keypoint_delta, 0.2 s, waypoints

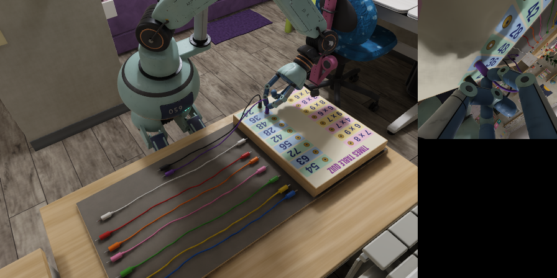R 152 699 814, -65 62 -43, -48 -78 -41, 15, tips 0 29 103, 8 4 144, -8 3 145. Base. Camera 780, -5 72 69, 100 7 0

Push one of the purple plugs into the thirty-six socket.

R499497499497495498504505503t500500499i488497494m512497494 B500500500
